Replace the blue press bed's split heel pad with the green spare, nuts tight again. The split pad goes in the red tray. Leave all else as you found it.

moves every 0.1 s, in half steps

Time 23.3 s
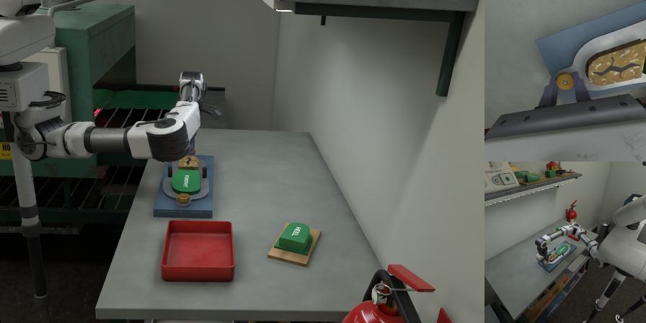C523 R461645612500600501508500400029e456600522

R495498490498380502500e497490494
R495498490498380502500e495484494
R495498490498388502500e500502496
R495498490498428502500e500506496
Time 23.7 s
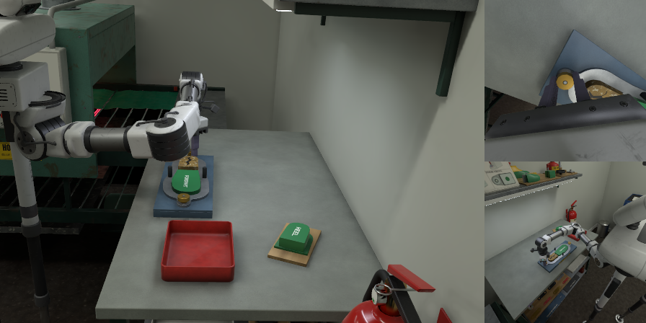C523 R461644612500600500577500436029e456600522

R495498492498470502500e500502496
Re500504496
hold
hold
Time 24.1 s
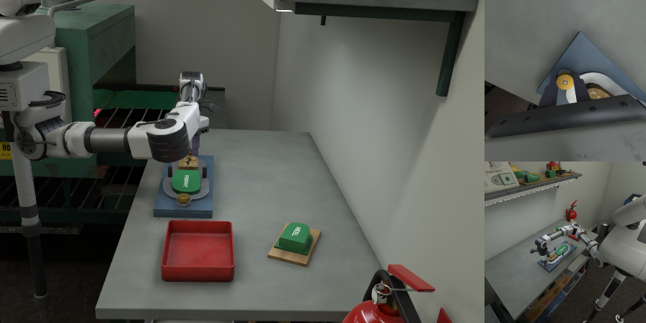C523 R461644612500600501580500440029e456601522

R497498494
R500498498498500502511
hold
hold
hold
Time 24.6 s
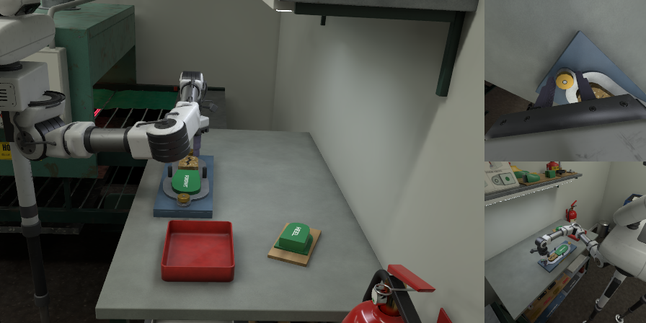C523 R461644611500600500580500440040e456601522

hold
hold
R500502500500508500500
R500500500500546498500
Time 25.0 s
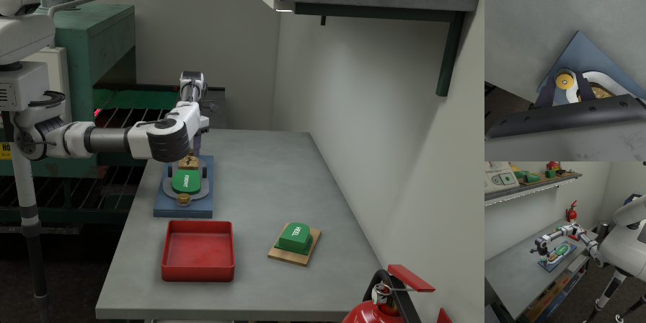C523 R461644612500600500577500436040e456601523

R500500500500588498500e496478496
R500500500500612500500
R500500500500618500500e494472497
R502500500498618500500
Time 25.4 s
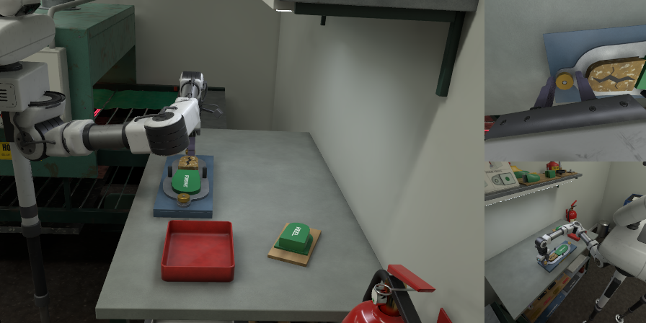C523 R461644612500600500509500400040e455597522

R500500500498618500500e494470499
R500500500500616498500
R500500500500616498500e492468497
R500500500500618500500
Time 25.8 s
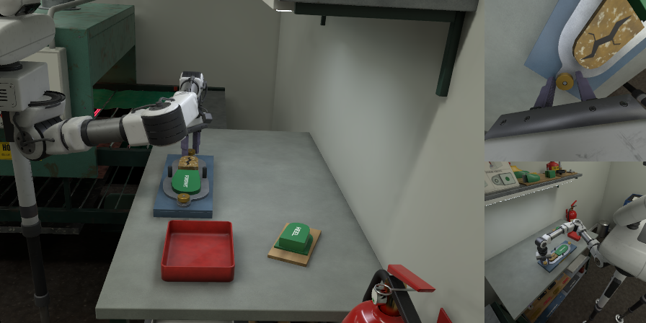C523 R461644612500600500433500426040e454591522

R500500500500618500500e492470501
R500500500498618500500
R500498500498618498500e490466503
R500500500500618498500e494482501
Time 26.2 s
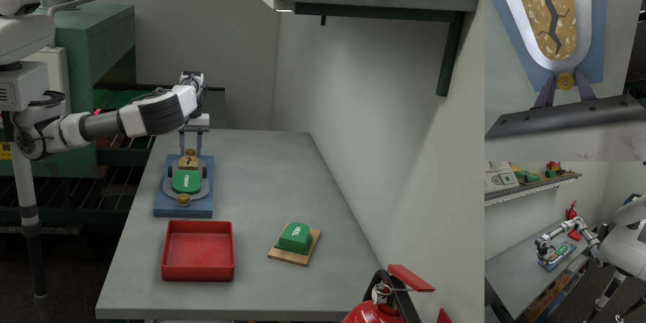C523 R461644612500600499400500501040e452584522

R500500500500616498500e498496498
R500500500500616500500
R500500500500618500500e502506500
R500500500500618500500
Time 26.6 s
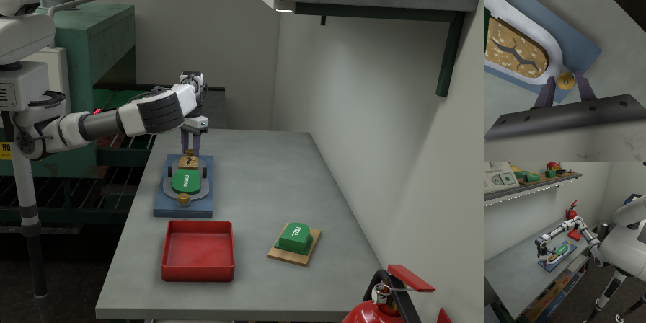C523 R461644612500600500434500575040e452584522

R500500500500618500500
R500500500498618498500e500500500
R500500500498616498500
R500500500500616498500e502506500
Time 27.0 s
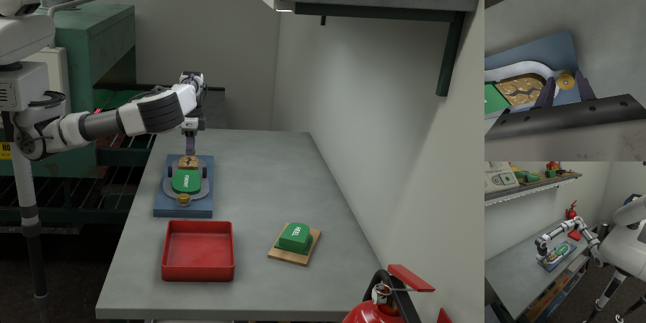C523 R461644612500600499511501599040e452583522

R500498500500618498500e500502498
R500500500500618500500
R500500500500610500500
R500500500500570498500e500498498
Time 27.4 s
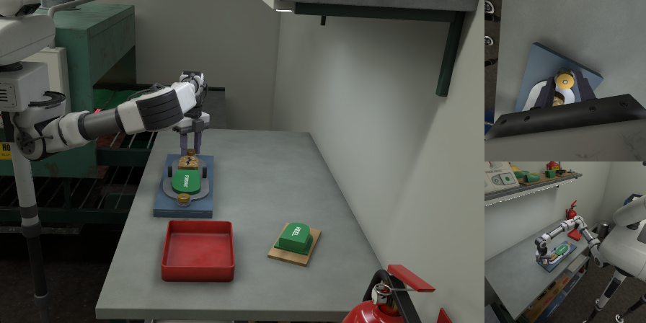C523 R461644612500600500579500562040e451582522

R500500500500528500500
hold
R500500500500500500475
hold
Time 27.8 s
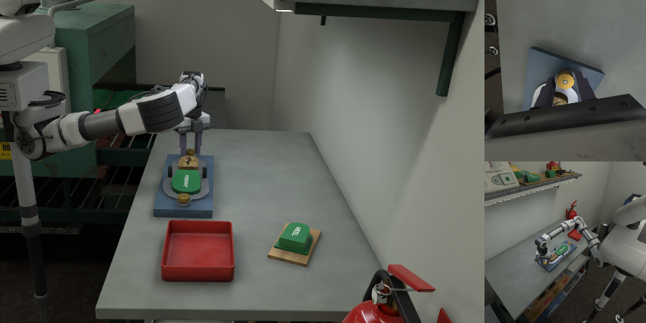C523 R461644612500600500582500558040e451583522

hold
hold
hold
hold
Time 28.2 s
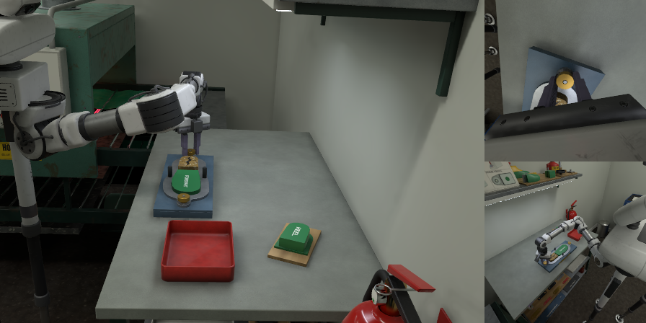C523 R461644612500600500582500558031e451583522

R500500500500492500500
R500500500500454500500
R500500500500410502500e508524499
R498500500500388502500
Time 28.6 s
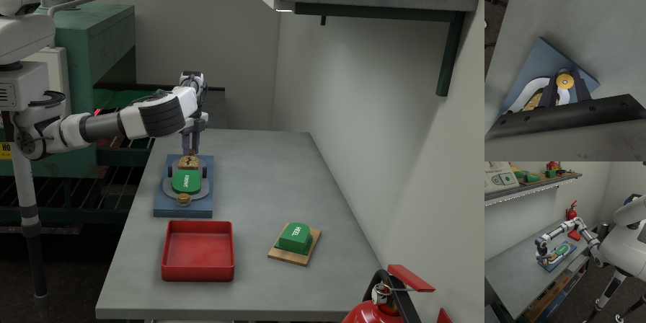C523 R461644612500600500551500586031e452586522

R498500498500384502500e508530499
R498500498500382502500
R498500498500382502500e508530501
R498500498500382502500
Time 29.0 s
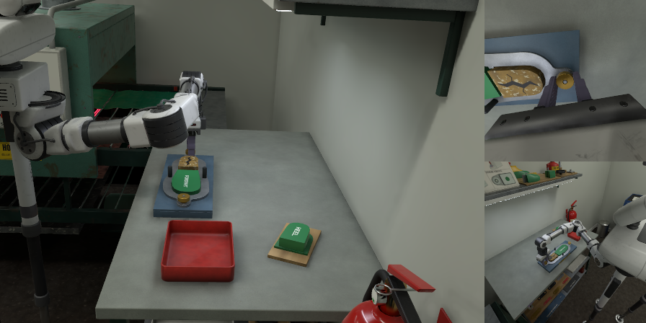C523 R461644612501600500471500596031e454592522

R498500498500382502500e506526501
R498500498500382502500
R498500496500382502500e504524502
R498500496500382502500
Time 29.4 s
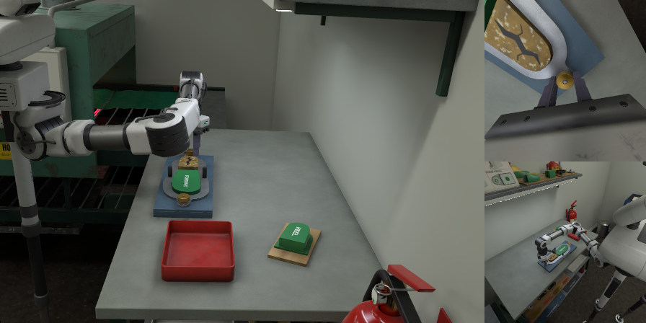C523 R461644612501600500409501542031e455597522

R500500496498382502500e504522502
R500500496498384502500
R500500496498384502500e500500500
R500500496498382502500e498486498
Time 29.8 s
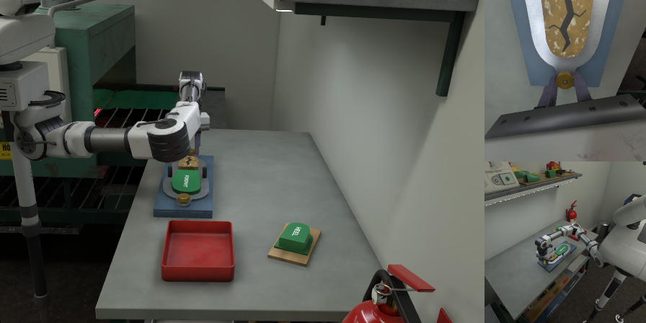C523 R461644612501600500408501461031e456601523

R500500496498382502500e498490496
R502500496498382502500
R502500496498382502500e502512504
R502500496498384502500e498486498
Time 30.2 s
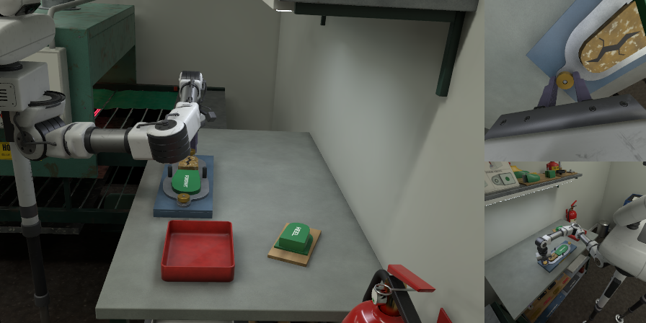C523 R461644612501600501468501405031e456602523

R502500498498384502500e498486498
R502500498498382502500
R502500498498382502500e502514502
R502500498500384500500e498486500
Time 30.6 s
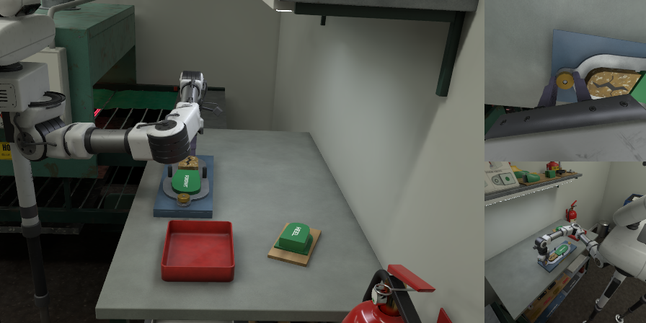C523 R461644612500600500549500413031e456602523

R502500498500392500500e498482500
R502500500500428500500
hold
hold
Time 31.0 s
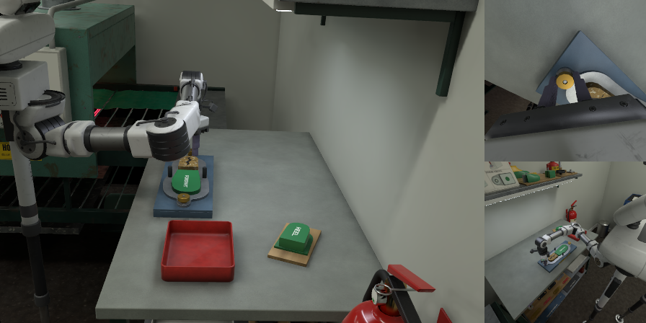C523 R461644612500600500580500440031e456600523

hold
R502500500500500500510
R502500500500500500509
hold
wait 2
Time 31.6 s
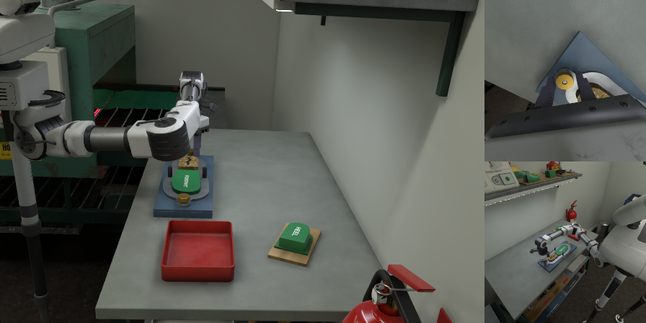C523 R461644612500600500580500441040e456600523

hold
R500500500500526500500e498492496
R500500500500570500500
R500500500500604500500e496478500
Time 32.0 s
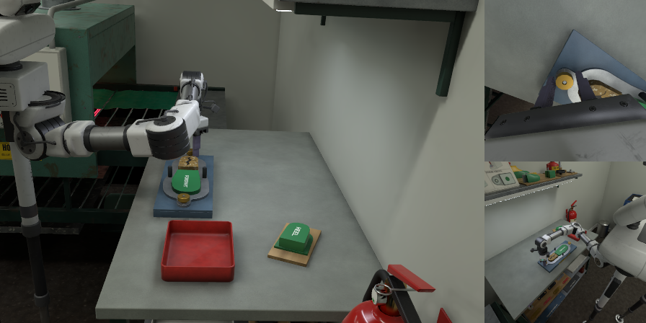C523 R461644612500600500566500425040e455599522

R500500500500616500500e494470499
R500500498498618498500
R500500500498618498500e494472499
R500498500500616500500
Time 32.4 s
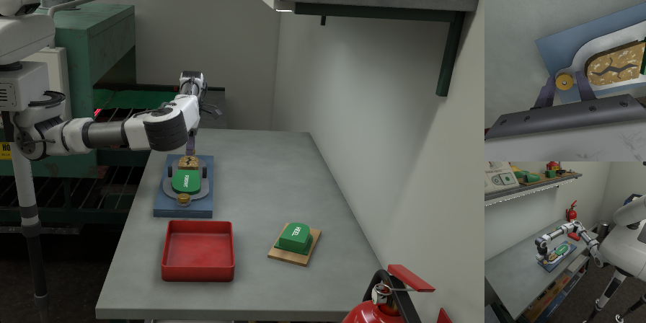C523 R461644612500600499488499401040e454593522

R500500500500616500500e492470497
R500500500500618500500
R500500500498618498500e490464501
R500500500498618498500
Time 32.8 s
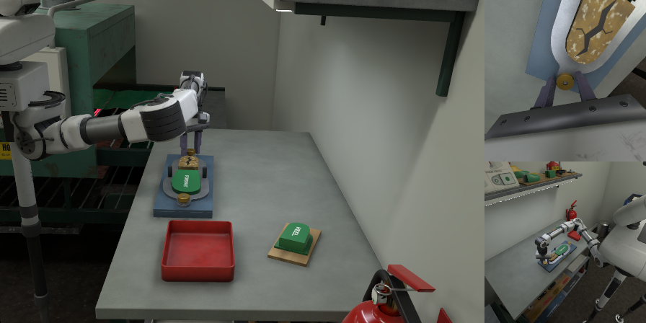C523 R461644612500600500419500442040e453587522

R500500500500618498500e490468501
R500500500500618500500e498494498
R500500500500616500500
R500500500500616500500e500500500
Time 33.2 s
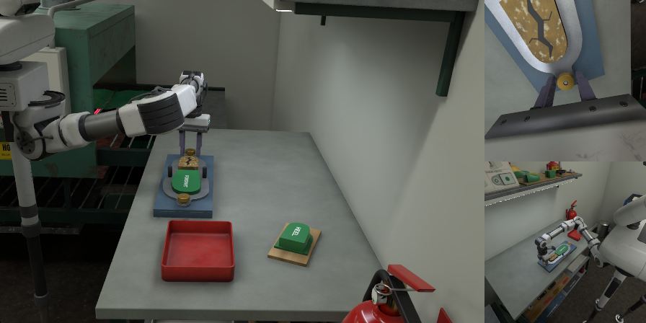C523 R461644612500600500402500522040e452584522

R500498500500618498500e500502500
R500500500500618498500
R500500500500618500500e500502500
R500500500500618500500e500500500
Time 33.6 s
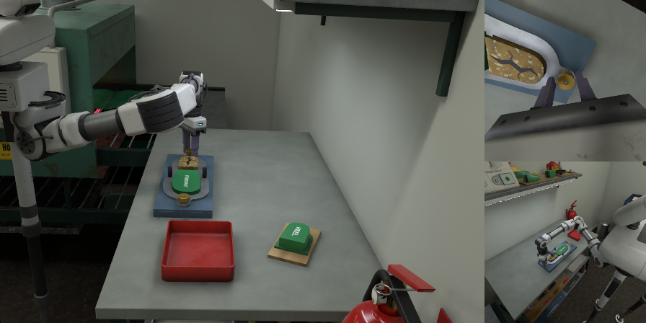C523 R461644612500600500451500587040e451583522

R500500500500618500500
R500500500498616498500e502504502
R500500500498616498500
R500500500500618500500e504512500
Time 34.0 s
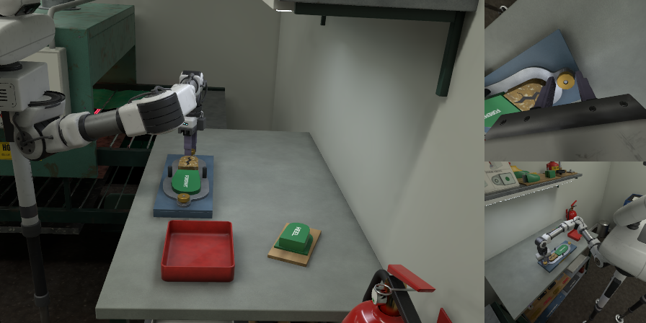C523 R461644612500600499532500595040e452583522

R500500500500618500500
R500500500500592500500
R500500500500548498500
hold
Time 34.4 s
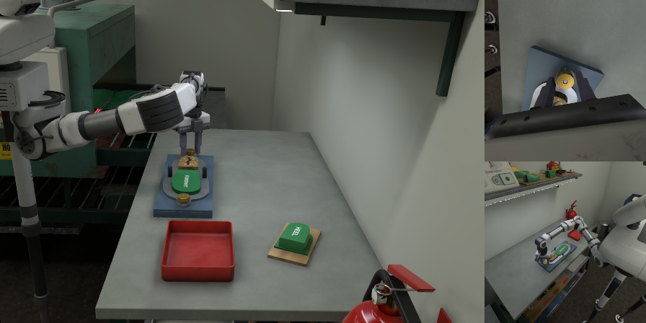C523 R461644612500600500581500558040e451582522

hold
R500500500500498500475
hold
hold
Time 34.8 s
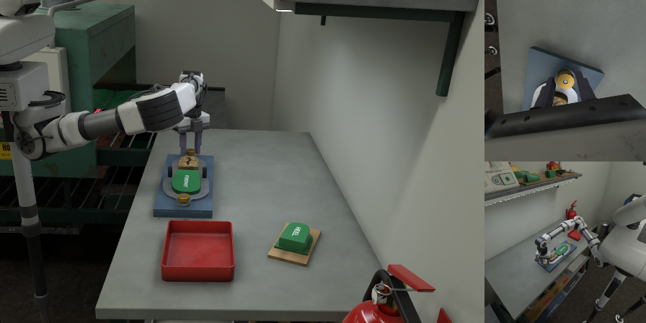C523 R461644612500600500582500558040e451582522

hold
hold
hold
R500500500500476500500
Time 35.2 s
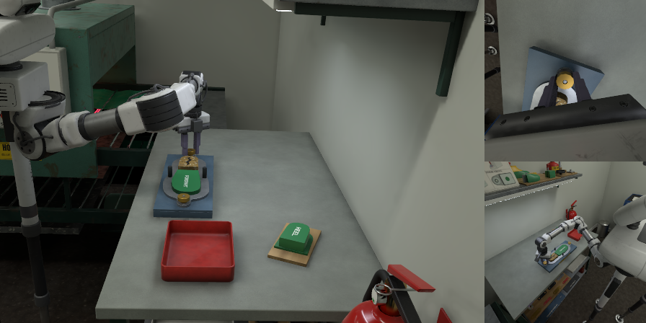C523 R461644612500600500581500558030e451582522

R500500500500432502500
R500500500500396502500
R498500498500384502500e510534501
R498500498500382502500
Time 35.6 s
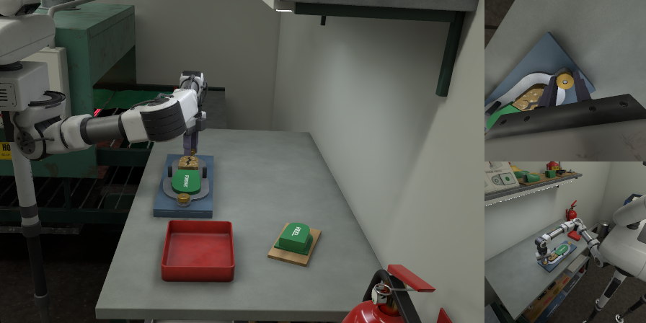C523 R461644612500600500532500595030e453589522

R498500498500382502500e508530501
R498500498500382502500
R498500498500382502500e506526501
R498500498500382502500
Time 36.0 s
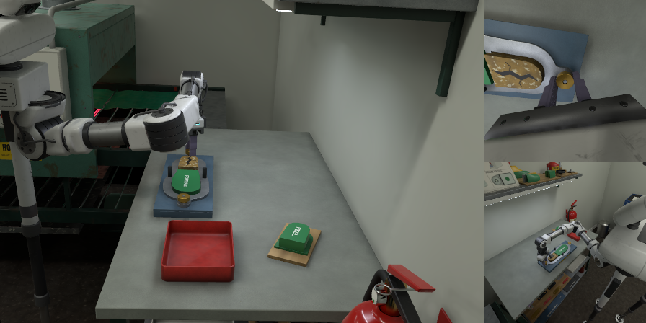C523 R461644612500600500451500587030e455595522

R498500498500382502500e504522500
R498500496500384502500
R500500496500384502500
R500500496500382502500e505524506
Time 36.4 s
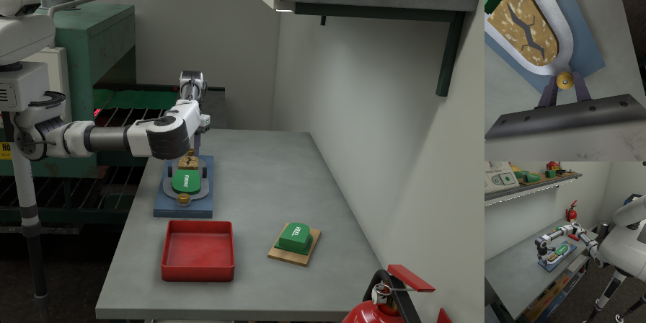C523 R461644612500600500403500523030e456600523

R500500496498382502500e500494500
R500500496498382502500e498482500
R500500496500382502500e498492498
R500500496500382502500
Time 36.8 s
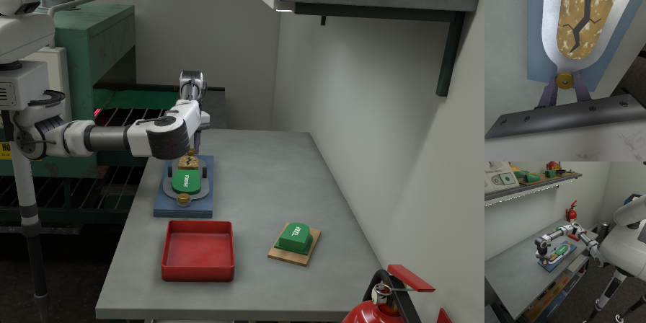C523 R461644612500600500418500442030e456600522

R502500498498384500500e500502500
R502500498498384500500e498484500
R502500498500384500500e498490496
R502500498500382502500
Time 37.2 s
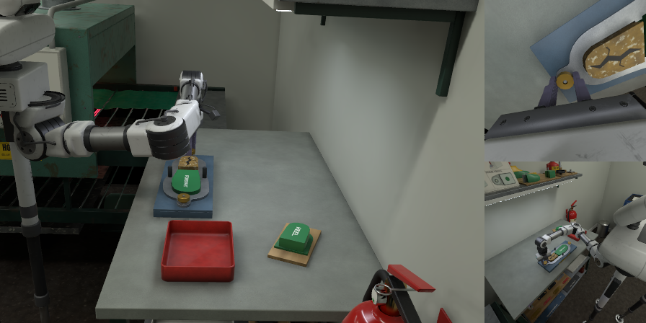C523 R461644612500600500488500401030e456599522

R502500498500382502500e500502502
R502500498500382500500e498486500
R502500498500384500500e498488498
R502500498500408500500
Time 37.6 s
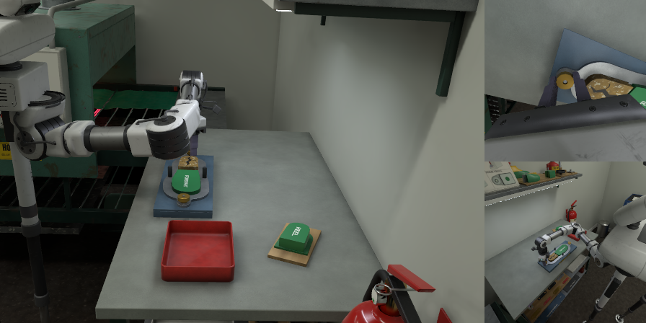C523 R461644612500600500566500425030e456599523

R502500500500452500500
hold
hold
R502500500500500500510
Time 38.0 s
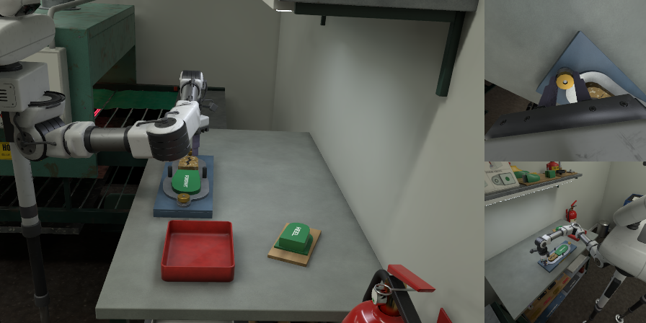C523 R461644612500600499580500440030e456600523

hold
hold
hold
hold
